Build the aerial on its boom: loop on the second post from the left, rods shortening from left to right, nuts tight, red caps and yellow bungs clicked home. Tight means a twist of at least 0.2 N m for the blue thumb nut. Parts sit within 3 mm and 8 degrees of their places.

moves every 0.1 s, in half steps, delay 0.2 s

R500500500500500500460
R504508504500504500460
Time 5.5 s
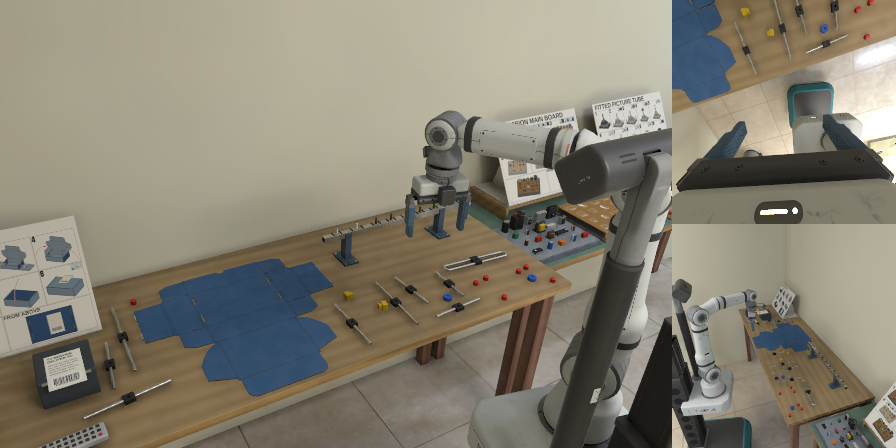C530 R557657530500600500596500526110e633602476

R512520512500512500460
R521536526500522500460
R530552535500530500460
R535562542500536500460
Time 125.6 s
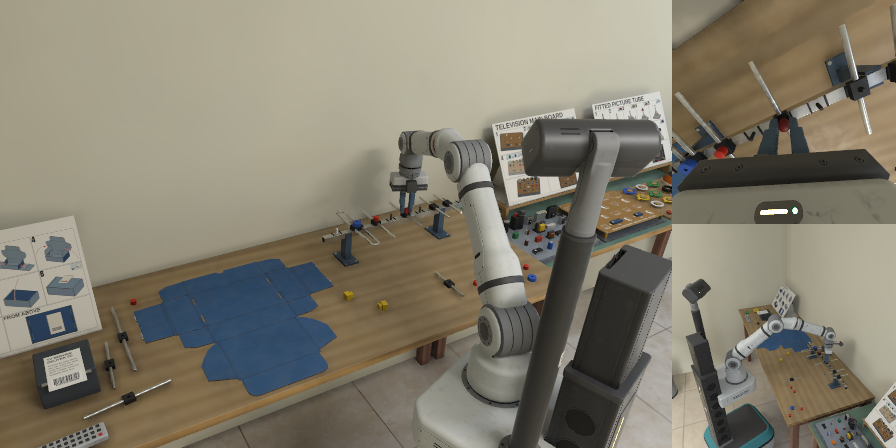C530 R561717663500600500599500512015e581635575

hold
hold
R500494500500500500513
hold
hold
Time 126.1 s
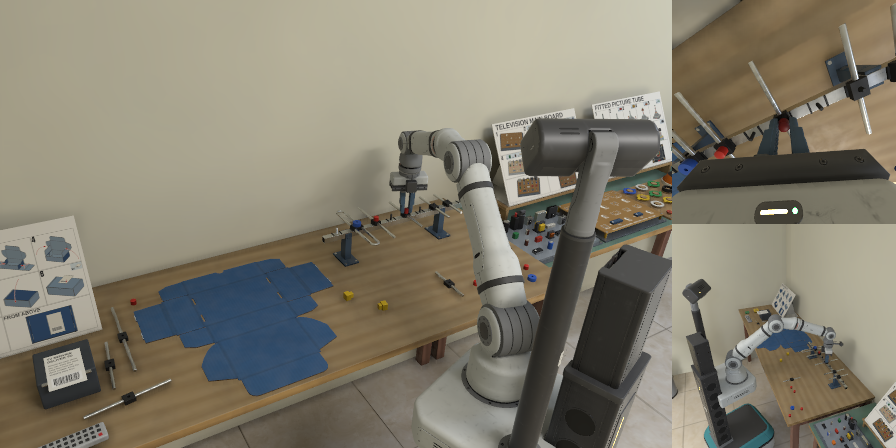C530 R561717663500600500599500512015e581635575

hold
hold
hold
hold
R504478498
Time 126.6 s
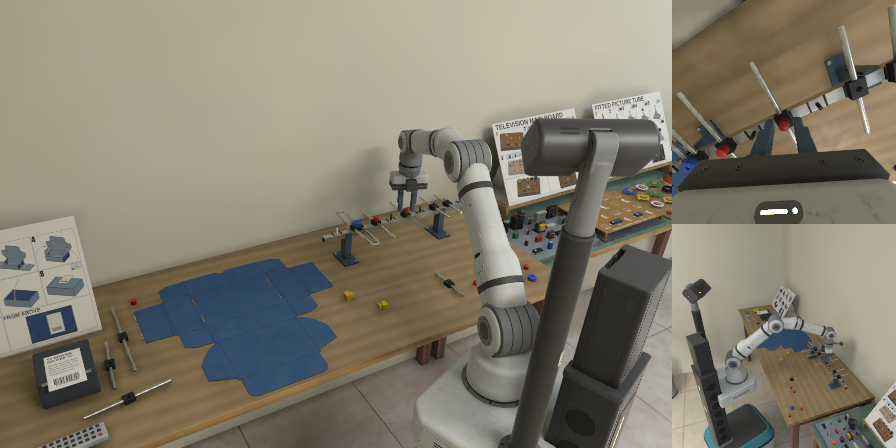C530 R560716663500600500599500512028e581635575

R510454496500500500506
R538442483
R567452468
R593474454
R603494449500502500500
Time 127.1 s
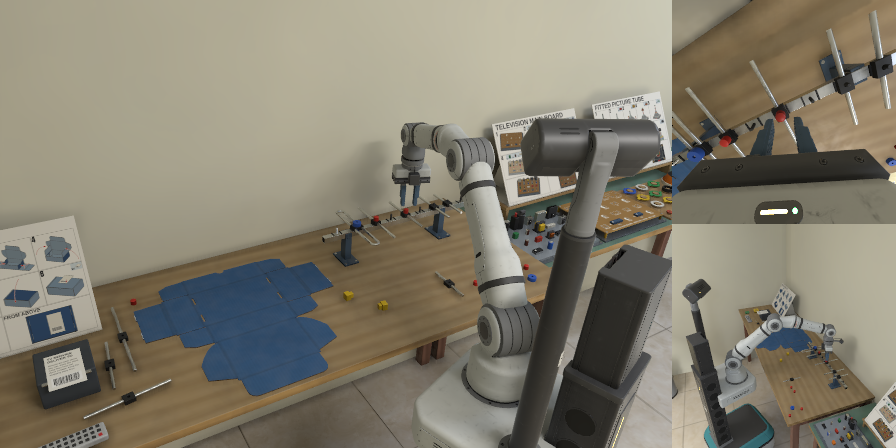C530 R564709661500600500599500512028e583632572

R607506449500502500500
R607508449
R605512449
R605516447
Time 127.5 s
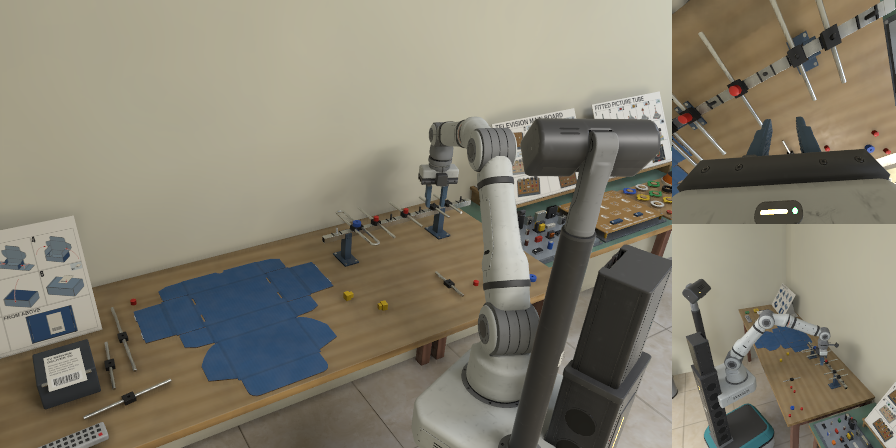C530 R584706652500600500599500512034e592622562

R605520449
R605524449500502500500
R603526451
R603526451
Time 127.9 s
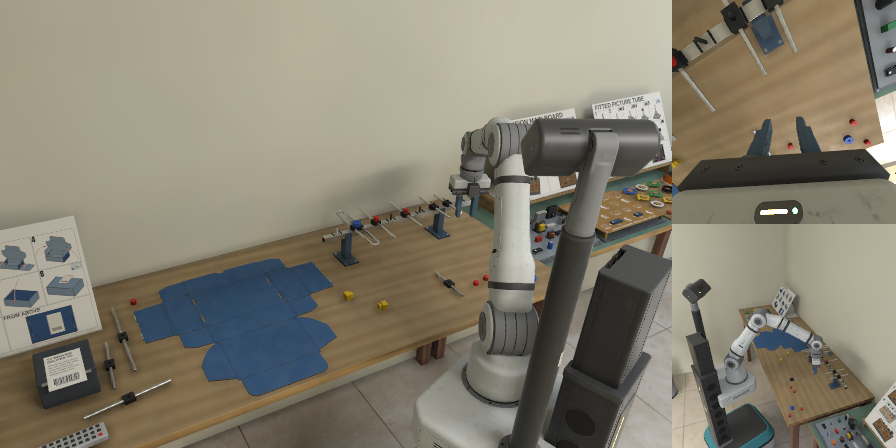C530 R605709641500600500599500512034e601617555

R603528449
R605530449500502498500
R603528449
R603528451
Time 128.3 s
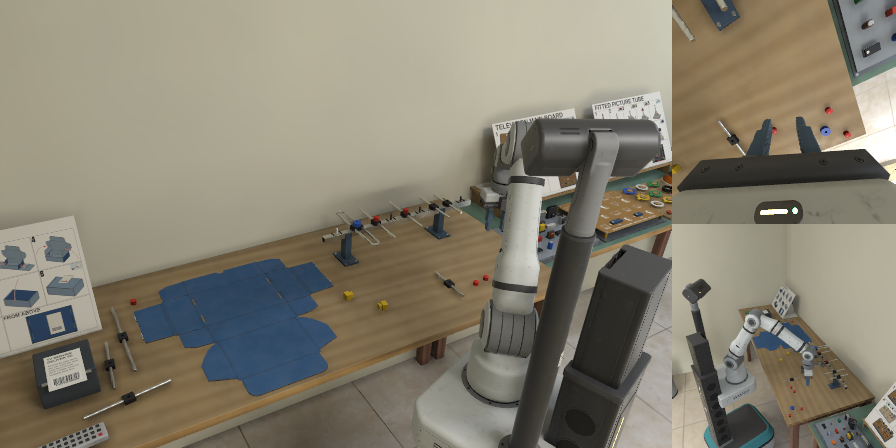C530 R627715631499600500599501511034e609615550

R603528451
R603530451
R599536453
R589544456498502498500
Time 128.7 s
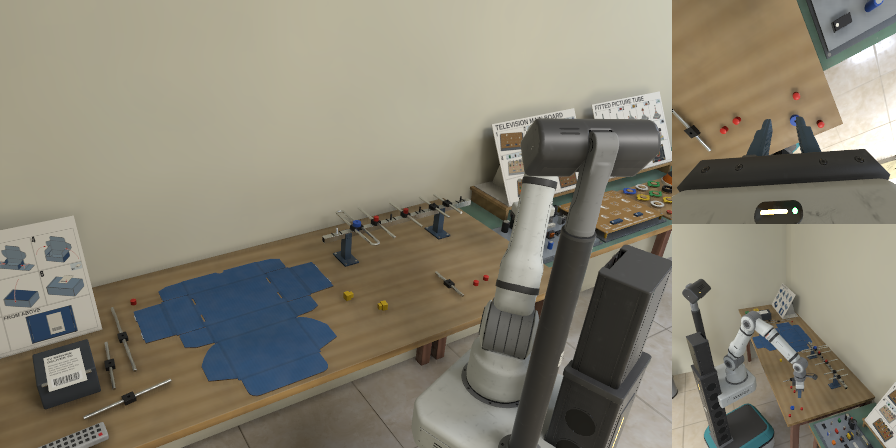C530 R648721620499600500599501510034e617614547

R563552470
R534552485
R512542494
R502526498
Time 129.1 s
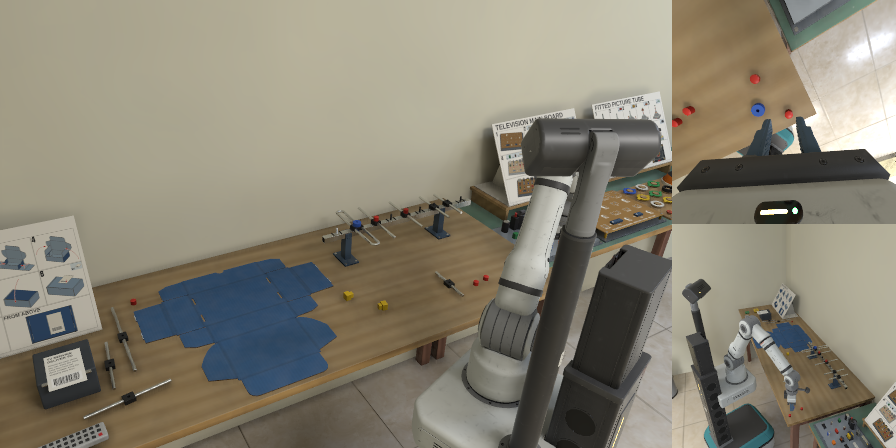C530 R666730612500600500600500509034e626617548

R498512500
R498506502
hold
R500500500
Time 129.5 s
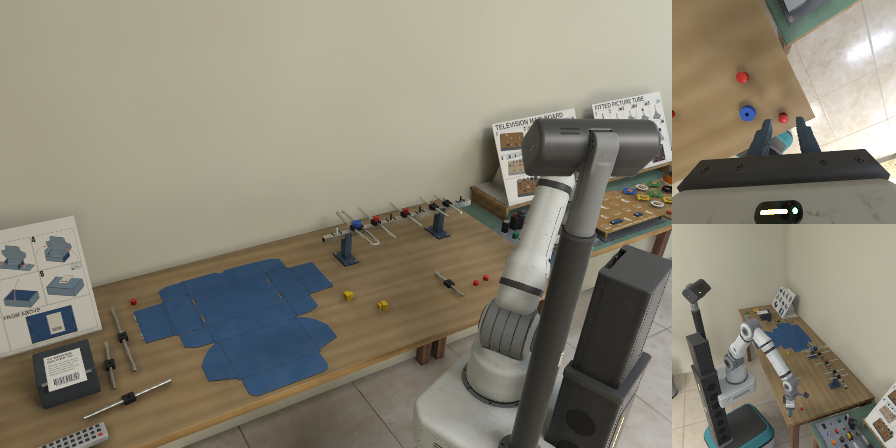C530 R667736611500600500600500509034e628619550

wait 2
R498516494
R498534490
R500542490
R500536496
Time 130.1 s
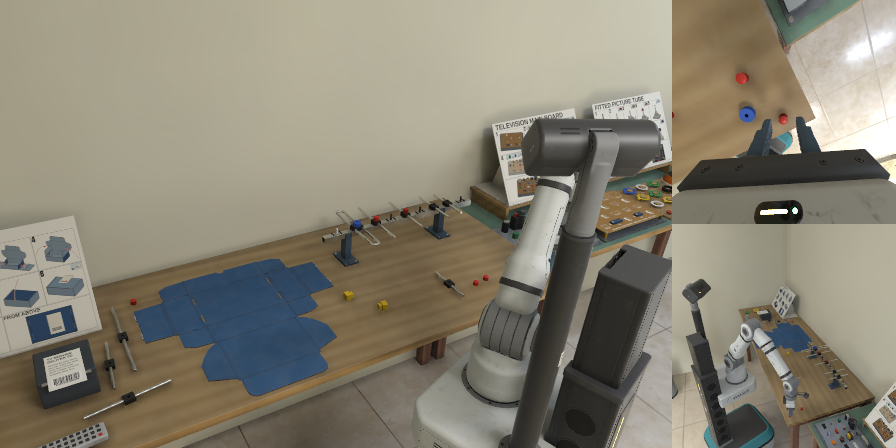C530 R667738611500600500600500509034e628620550

R500522498
hold
hold
R500500500500500500473
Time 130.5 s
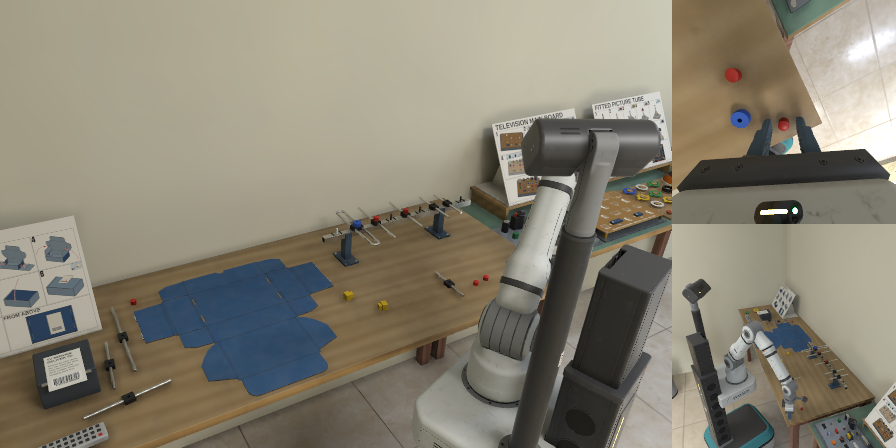C530 R667745610500600500600500509034e630622553

hold
hold
hold
hold
hold
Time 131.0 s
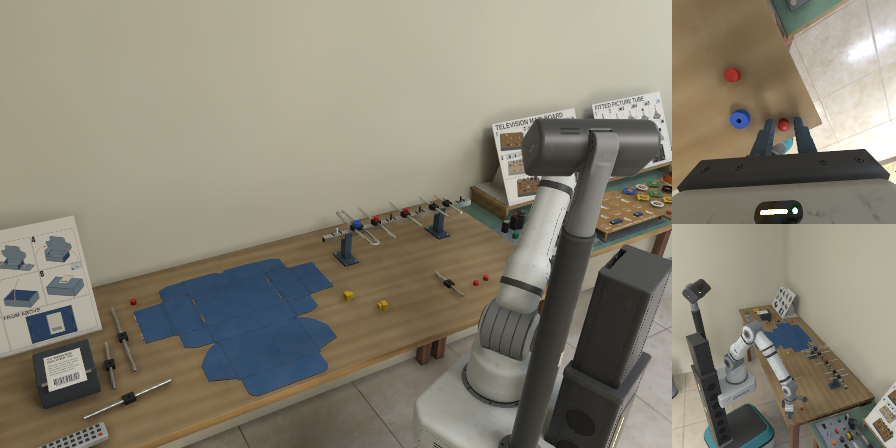C530 R667745610500600500600500509024e631622553

hold
hold
R498476502
R494452506
R477430519
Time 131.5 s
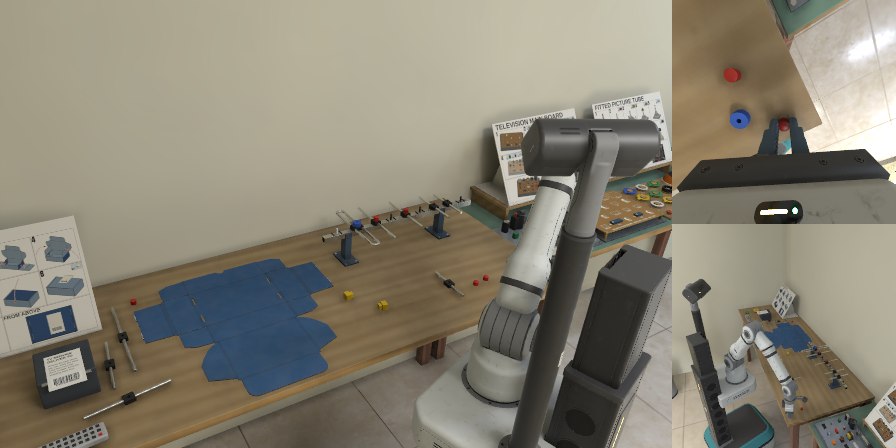C530 R667745610500600500600500509015e631622553

R457424535
R435432552
R420446562
R414458570500498502500
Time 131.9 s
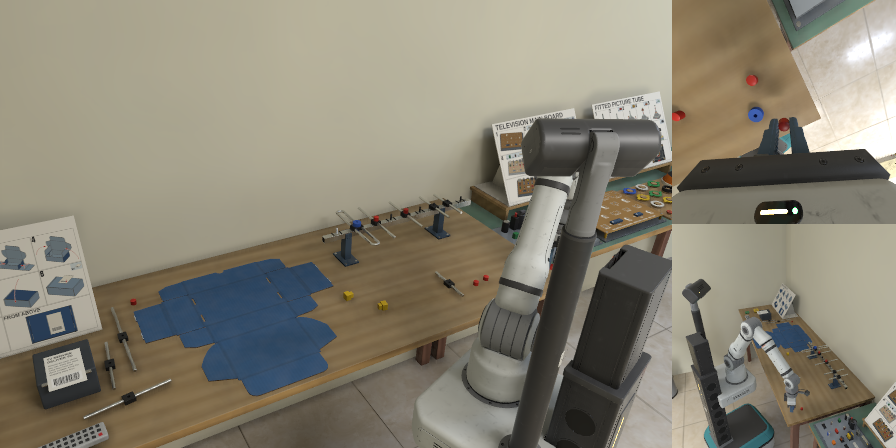C530 R663733613501600500600500509015e625618549

R414462572
R414462570
R414462570
R414460570502498500500
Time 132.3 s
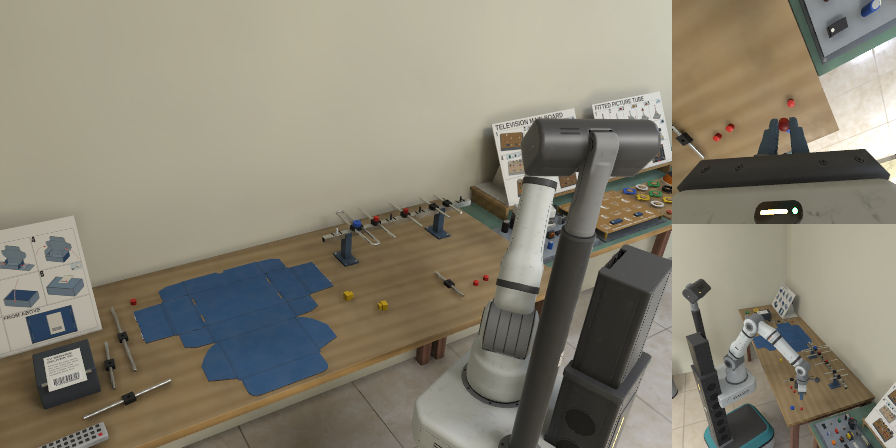C530 R646723627500600500599500510015e617617552

R414460572
R412462572
R412464572
R412468572500498502500
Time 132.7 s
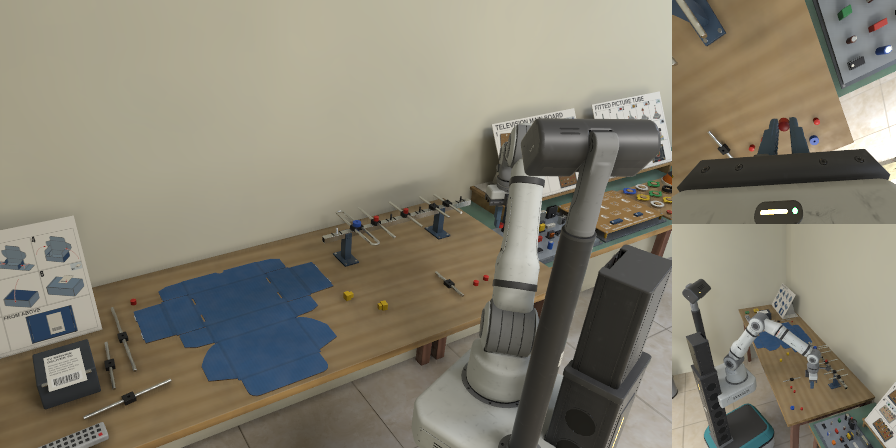C530 R628714641501600500599499511015e610619558

R412472572
R410480572
R408484574
R408488574
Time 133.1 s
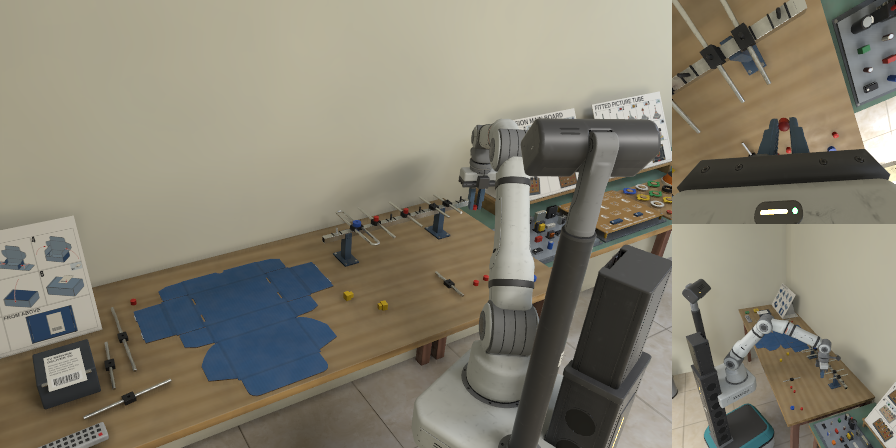C530 R610708656500600500599500512015e603625566

R412494572500498500500
R430512556
R453530539
R477532519
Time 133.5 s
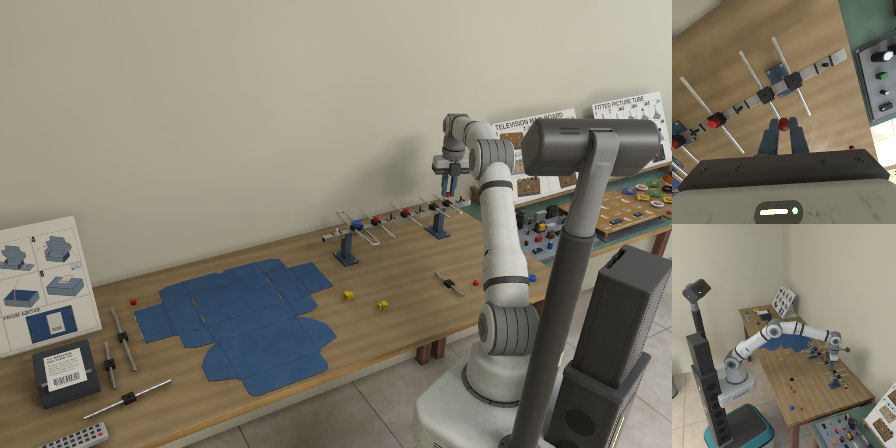C530 R592705671500600499599500512015e595637578

R492524508
R500514502
R502510500
hold
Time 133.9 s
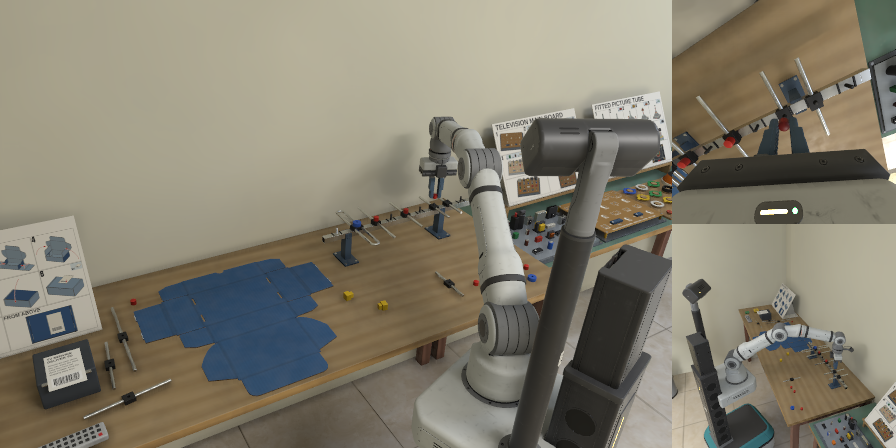C530 R585710676500600500599500512015e592644584

R500502498
hold
R500500500
hold
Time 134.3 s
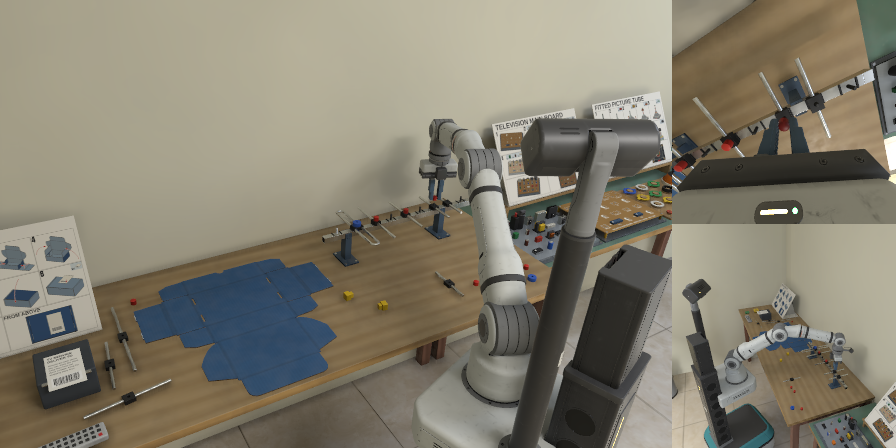C530 R585712676500600500599500512015e592644584

hold
R500506498
R500510498
R500512500
R500508500
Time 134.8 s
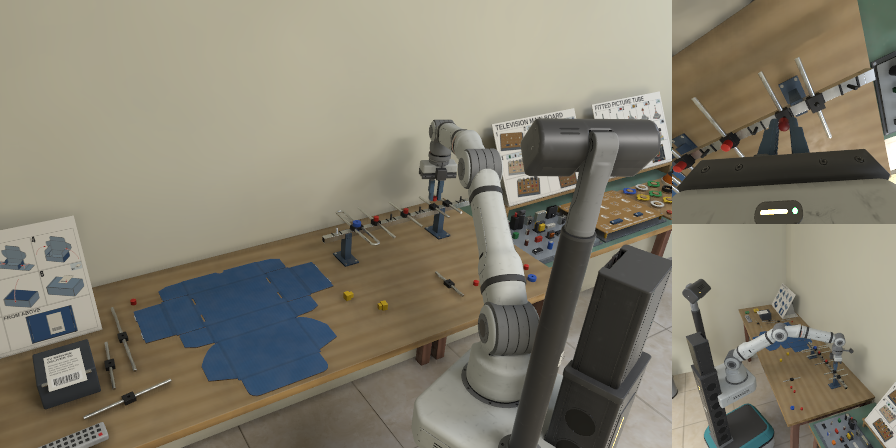C530 R585713676500600500599500512015e592644584

R502510500
R502512500
R500516500
R500520500
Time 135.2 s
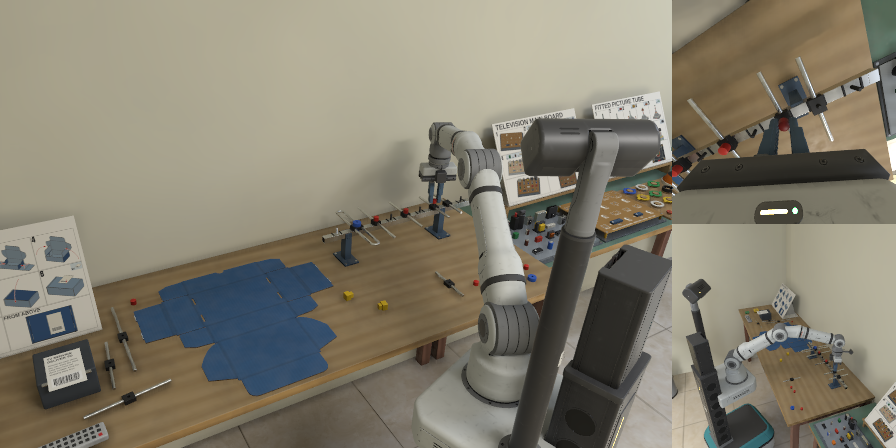C530 R585715676500600500599500512015e592644584

R500520500
R500520502
hold
R500520502
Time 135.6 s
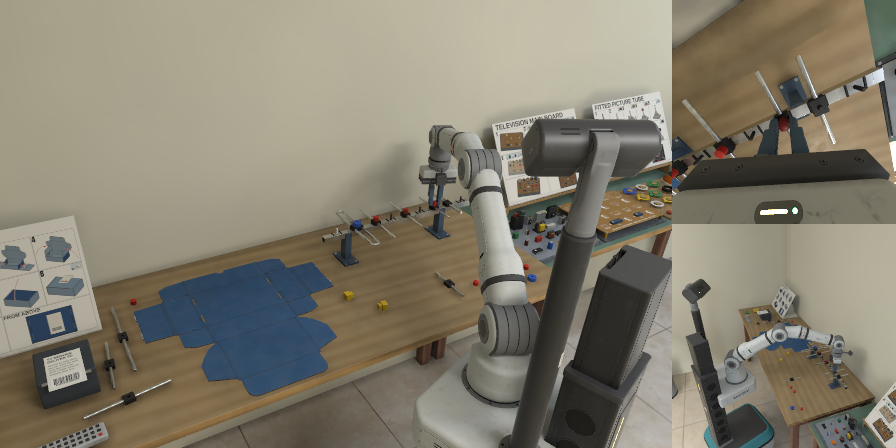C530 R585717676500600500599500512015e592645584

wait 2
R500512502
R500506502
R500500502
R500494502
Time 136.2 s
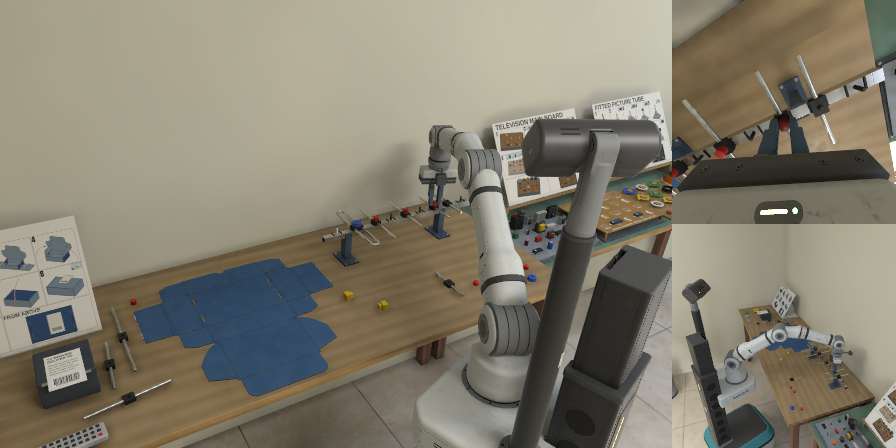C530 R585717676500600500599500512015e592645584

hold
hold
R500494502502500500513
hold
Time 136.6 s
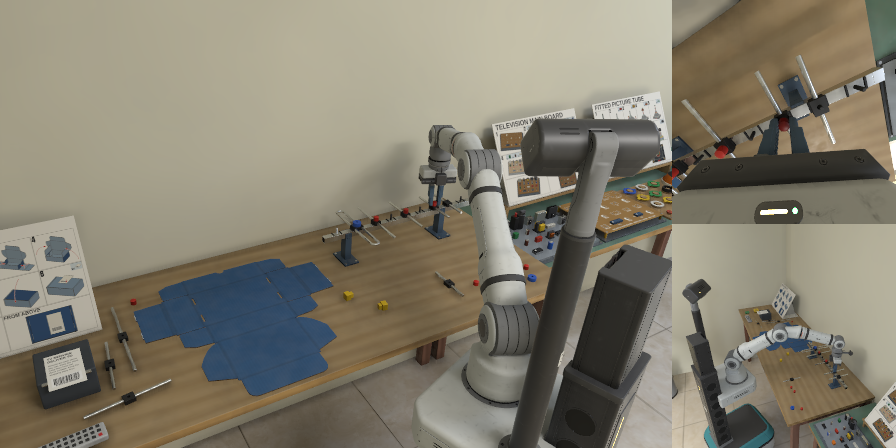C530 R585717676500600499599500512015e592645584

hold
R500498500
hold
hold
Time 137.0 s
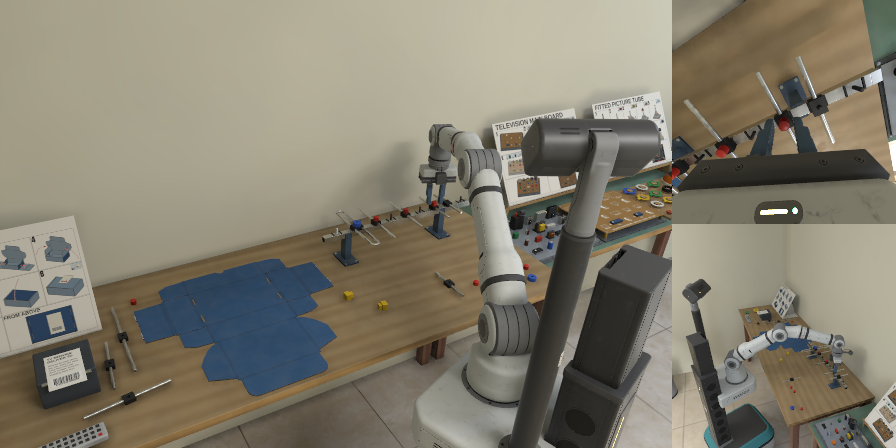C530 R585716676500600500599500512028e592645584

R502478498
R504458492500500500506
R517446468
R530452439
R542470415
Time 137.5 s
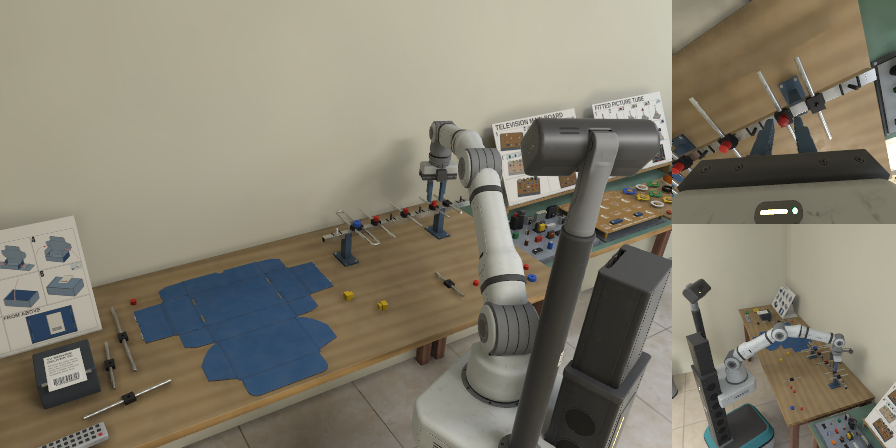C530 R586712676500600500599500512028e592643583

R547492405500502500500
R551510401
R551516401
R549524401500502500500
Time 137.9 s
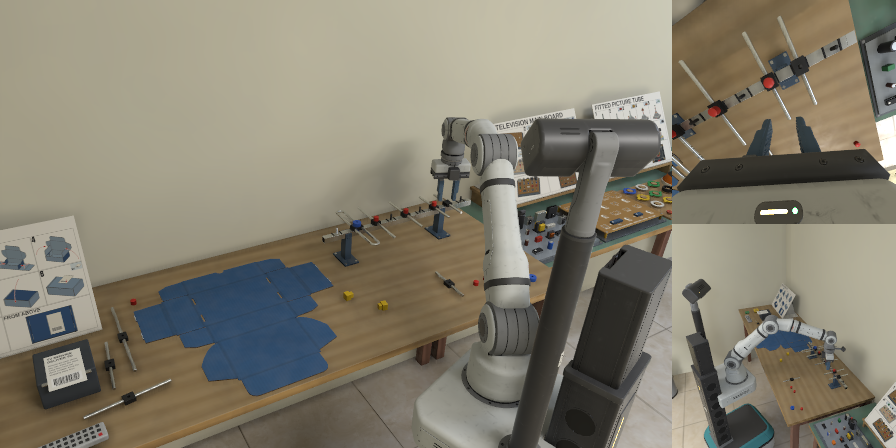C530 R593706660500600500599500512034e596628569

R547532403
R546542407498502500500
R546546409
R546550411
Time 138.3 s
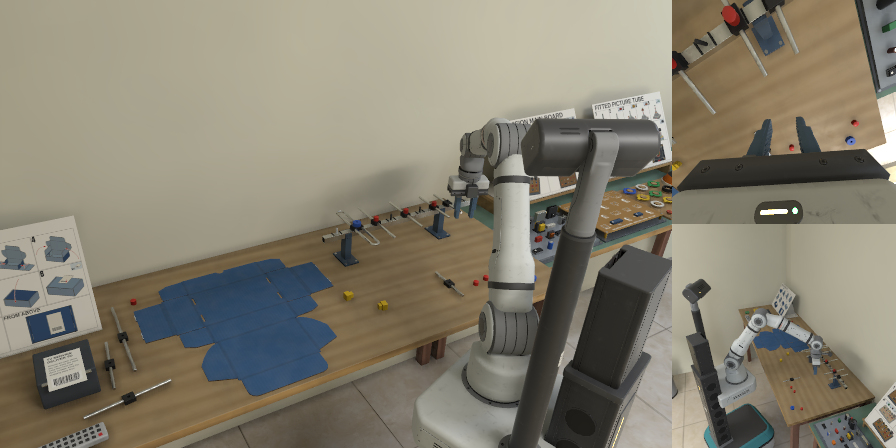C530 R603711640500600501599500511034e600616554

R544550411500502500500
R538558421
R532564435
R521562459
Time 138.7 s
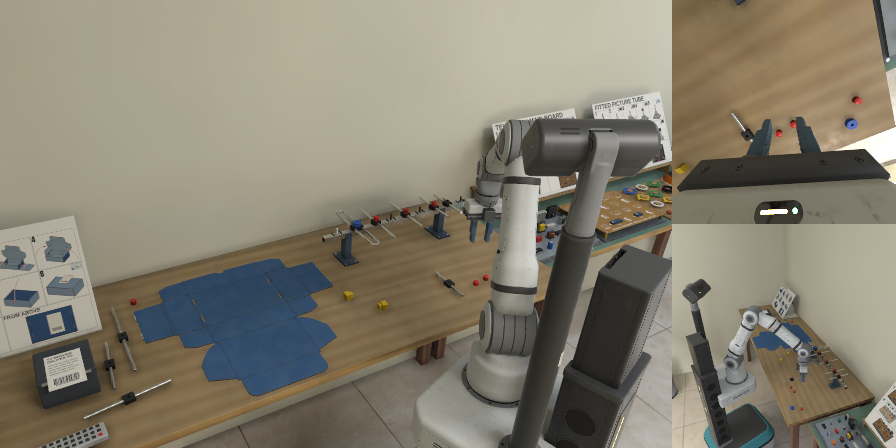C530 R612721622499600500600500510034e603611545

R511552478
R504536492
R502520498
R500510500
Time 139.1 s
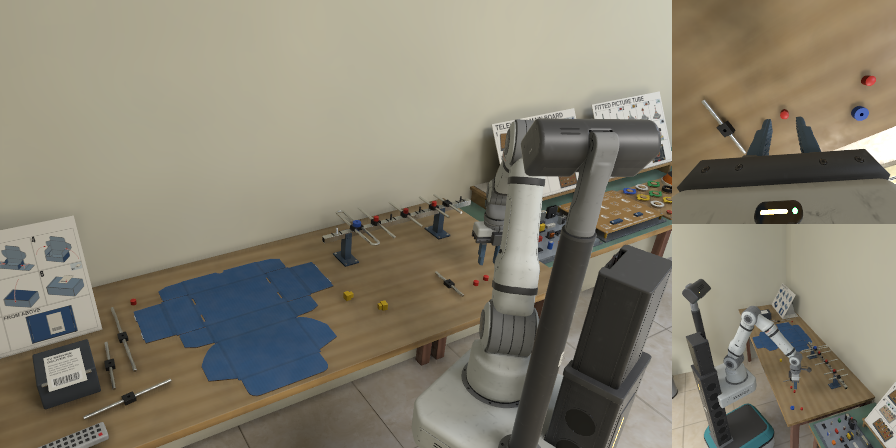C530 R617733613499600500600501509034e605612545

R500506500
hold
hold
hold
